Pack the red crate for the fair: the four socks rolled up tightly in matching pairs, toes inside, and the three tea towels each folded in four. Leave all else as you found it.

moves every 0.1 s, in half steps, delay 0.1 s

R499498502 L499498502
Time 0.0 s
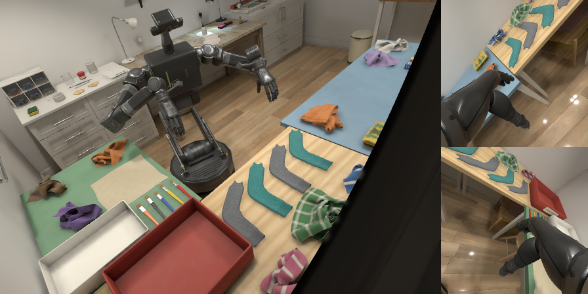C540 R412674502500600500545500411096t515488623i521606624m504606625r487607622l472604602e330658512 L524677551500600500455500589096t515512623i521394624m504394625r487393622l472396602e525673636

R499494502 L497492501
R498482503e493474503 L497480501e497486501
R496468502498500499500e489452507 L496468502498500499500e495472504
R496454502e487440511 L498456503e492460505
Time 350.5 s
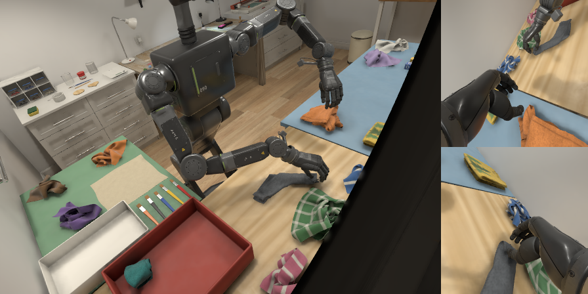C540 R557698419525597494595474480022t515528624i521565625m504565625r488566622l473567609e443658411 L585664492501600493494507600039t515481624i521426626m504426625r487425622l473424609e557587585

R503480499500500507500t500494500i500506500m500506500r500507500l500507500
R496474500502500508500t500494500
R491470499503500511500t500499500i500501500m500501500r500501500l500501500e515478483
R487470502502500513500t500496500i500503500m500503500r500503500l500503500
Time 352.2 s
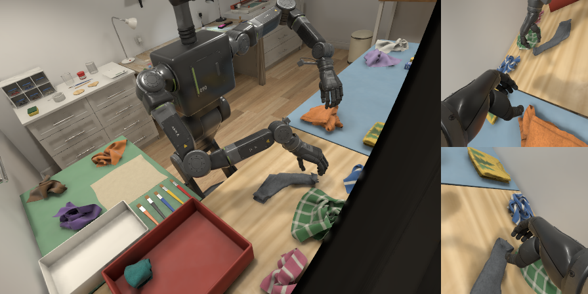C540 R551689420504600499598496478043t515518624i521575625m504576626r488576622l472579609e449650406 L584664492501600493494507600039t515481624i521426626m504426625r487425622l473424609e557587585

R519524492504506516500
R516526493504508516500
R509530496504506516500
R505530499503504514500
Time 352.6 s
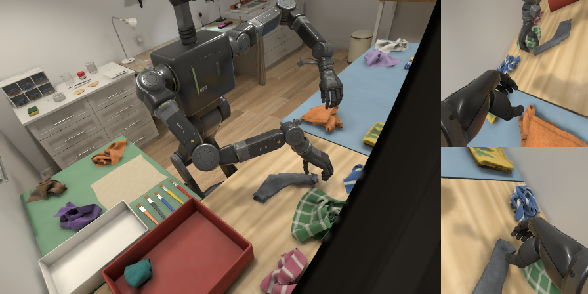C540 R555695419492600502596508474044t515517624i521576625m504576626r488577622l472579609e458648410 L585664492501600493494507600039t515481624i521426626m504426625r487425622l473424609e557587585

R501530498503502511500
R499524497502500508500
R498514499e512492503
R497508501501500503500t500501500i500499500m500499500r500497500l500497500e507490497
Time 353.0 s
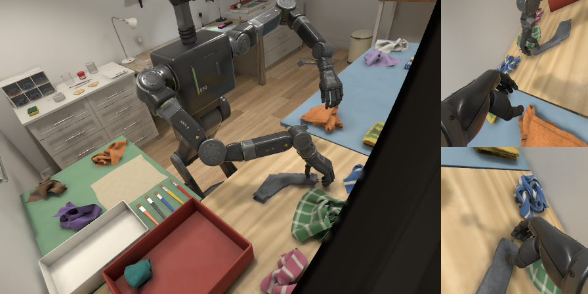C540 R556701419483598505595518473044t515517624i521576625m504576626r488577622l472579609e462646413 L585664492501600493494507600039t515481624i521426626m504426625r487425622l473424609e557587585

Rt501505500i500498500m500498500r500493500l500493500e505492499
R490506501501500505500t501510498i500496499m500497499
Rt501514498i500493499m500496499
R487506502501500505500t500509498i500494499r500498500l500498500
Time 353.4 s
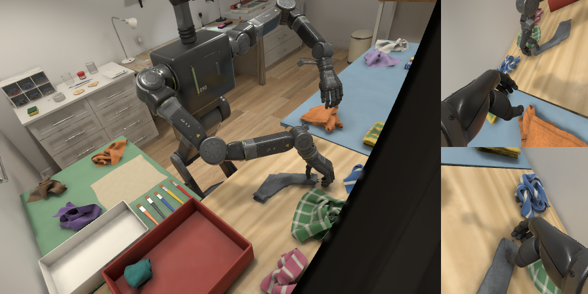C540 R556701419481598505594519473038t515522624i521575625m504574625r488571622l472573609e463645413 L584664492501600493494507600039t515481624i521426626m504426625r487425622l473424609e557587585

R487504502501500505500t500508499i500494500m500497500r500498500l500498500
R487502502t500503500i500497500m500497500r500497500l500496500
R487500502t500505499i500496500m500497500r500497500
R487500502499500497500t500506499i499495500m500496500r500496500l500496500
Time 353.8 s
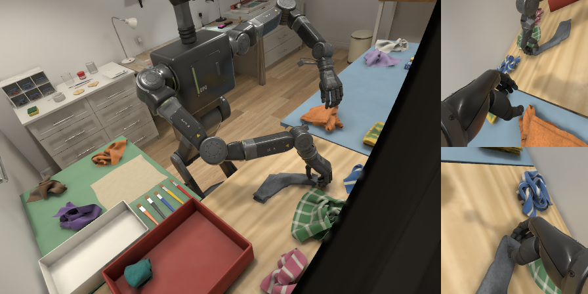C540 R554702419479598506594522473021t516532622i521567624m504570624r488569622l472570609e463645413 L585664492501600493494507600039t515481624i521426626m504426625r487425622l473424609e557587585

R487496502496500488500m500496500l500497500
R489494503494500480500t500505499i500496499m500496500r500497500l500497500
R489492503493500473500t500504499i500496499m500496499r500496500l500496500
R488494504492500470500t500504499
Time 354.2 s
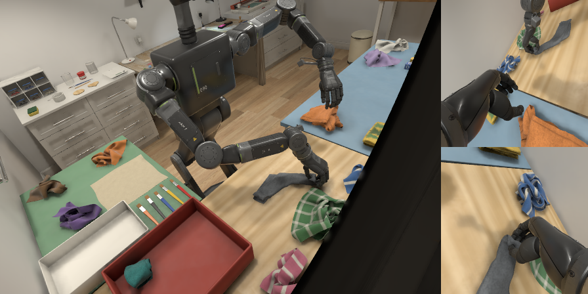C540 R553702420487599503595514473011t516538621i520562624m504566624r488565622l472566609e458648410 L585664492501600493494507600039t515481624i521426626m504426625r487425622l473424609e557587585

R489494503491500472500i500497500m500497500r500497500l500497500
R492494502492500474500r500498500
R492494502495500478500t500502500i500498500
R495496501497500482500t500503500i500498500m500498500r500498500l500498500
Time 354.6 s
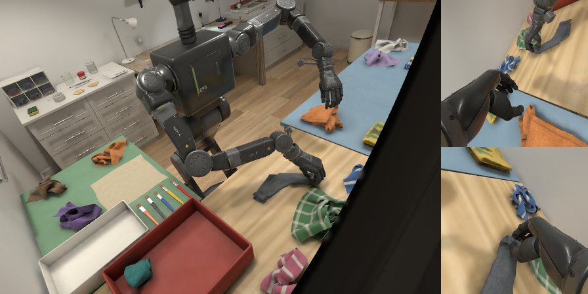C540 R552701420507600497596492473005t516541621i521559624m504562624r488561622l472563609e448654409 L584664492501600493494507600039t515481624i521426626m504426625r487425622l473424609e557587585

R497498501i500497500
R496498500499500495500t501503499i500497499m500497499r500497500l500497500
R493494500495500485500t501504499i500496499m500497500
R487490502492500474500i500496499r500498500l500498500
